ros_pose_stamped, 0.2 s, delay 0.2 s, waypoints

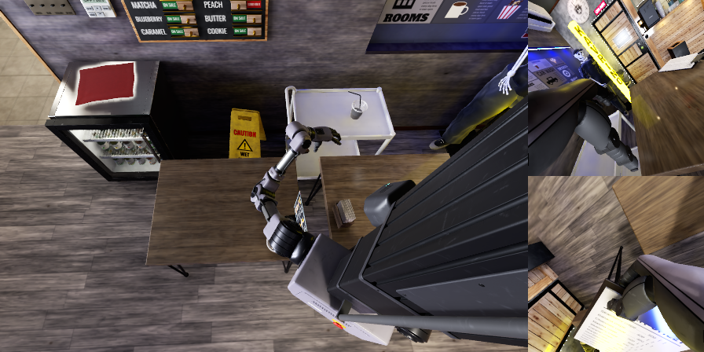R 538 -554 745, 83 -53 -17, -15 9 -99, 0, tips 15 35 124, 21 50 126, 5 51 125, -11 51 122, -29 52 110. L 579 301 1084, 27 -26 -93, -66 66 -37, 96, tips 15 13 123, 26 -105 125, 5 -106 126, -16 -107 122, -40 -102 103. Base. Camera -201 179 2200, 38 23 -90, 54 -84 2
right_pose: {position: {x: 0.5384, y: -0.5544, z: 0.7449}, orientation: {x: -0.368, y: 0.670, z: -0.566, w: 0.307}}
right_gripper: {position: 0.0004}
right_thumb: {thumb_x: 0.0146, thumb_y: 0.0349, thumb_z: 0.1239}
right_index: {index_x: 0.0206, index_y: 0.0501, index_z: 0.1256}
right_middle: {middle_x: 0.0050, middle_y: 0.0506, middle_z: 0.1250}
right_ring: {ring_x: -0.0111, ring_y: 0.0508, ring_z: 0.1222}
right_little: {little_x: -0.0291, little_y: 0.0519, little_z: 0.1100}
left_pose: {position: {x: 0.5792, y: 0.3010, z: 1.0843}, orientation: {x: -0.376, y: 0.907, z: -0.175, w: 0.074}}
left_gripper: {position: 0.0960}
left_thumb: {thumb_x: 0.0150, thumb_y: 0.0126, thumb_z: 0.1229}
left_index: {index_x: 0.0259, index_y: -0.1052, index_z: 0.1245}
left_middle: {middle_x: 0.0050, middle_y: -0.1059, middle_z: 0.1257}
left_ring: {ring_x: -0.0162, ring_y: -0.1069, ring_z: 0.1221}
left_little: {little_x: -0.0396, little_y: -0.1017, little_z: 0.1034}
base: {forward: 0.0000, left: 0.0000, turn_left: 0.000}

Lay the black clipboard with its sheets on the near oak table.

right_pose: {position: {x: 0.5384, y: -0.5544, z: 0.7849}, orientation: {x: -0.362, y: 0.671, z: -0.568, w: 0.309}}
right_gripper: {position: 0.0000}
right_thumb: {thumb_x: 0.0224, thumb_y: 0.0788, thumb_z: 0.0980}
right_index: {index_x: 0.0187, index_y: 0.0261, index_z: 0.1126}
right_middle: {middle_x: 0.0050, middle_y: 0.0399, middle_z: 0.1192}
right_ring: {ring_x: -0.0101, ring_y: 0.0431, ring_z: 0.1185}
right_little: {little_x: -0.0310, little_y: 0.0475, little_z: 0.1086}
left_pose: {position: {x: 0.5792, y: 0.3009, z: 1.0838}, orientation: {x: -0.376, y: 0.907, z: -0.174, w: 0.074}}
left_thumb: {thumb_x: 0.0144, thumb_y: 0.0131, thumb_z: 0.1230}
left_index: {index_x: 0.0257, index_y: -0.1051, index_z: 0.1246}
left_middle: {middle_x: 0.0050, middle_y: -0.1061, middle_z: 0.1257}
left_ring: {ring_x: -0.0165, ring_y: -0.1068, ring_z: 0.1222}
left_little: {little_x: -0.0398, little_y: -0.1013, little_z: 0.1037}
base: {forward: -0.0004, left: -0.0006, turn_left: 0.000}
